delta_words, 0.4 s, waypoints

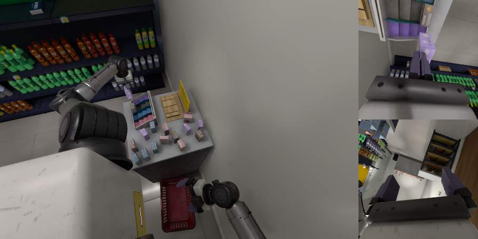R 29 654 17, -74 68 -1, 41 44 -80, 94. L -330 680 635, 0 100 -1, -96 0 -28, 1. Base. Head 74 60. Camera 895, 0 87 50, 100 0 0

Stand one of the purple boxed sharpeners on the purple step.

R right 0 L right 2 down 58 tipaway 0 close 1 B500500500
